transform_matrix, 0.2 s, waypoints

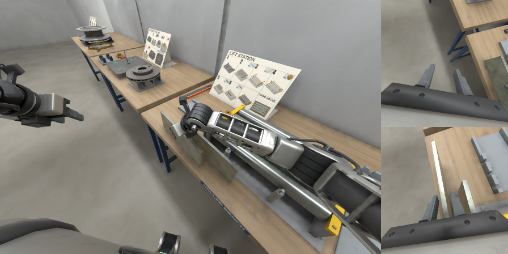R 472 139 97, 39 46 -80, 76 -65 0, 30. L 338 454 231, 50 21 -84, 38 -93 0, 46. Base. Head 11 46. Camera 119 16 503, 68 14 -72, 20 -98 0
right matrix: 0.518 0.761 0.390 0.472 0.609 -0.648 0.457 0.139 0.601 0.001 -0.800 0.097; gripper: 0.030
left matrix: 0.776 0.380 0.504 0.338 0.319 -0.925 0.207 0.454 0.545 0.000 -0.839 0.231; gripper: 0.046
base: 0.000 0.000 0.000
head: 0.200 0.801

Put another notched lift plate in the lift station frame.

right matrix: 0.518 0.762 0.389 0.472 0.609 -0.648 0.457 0.139 0.600 0.000 -0.800 0.097; gripper: 0.000
left matrix: 0.778 0.372 0.506 0.338 0.312 -0.928 0.202 0.454 0.545 0.001 -0.839 0.231
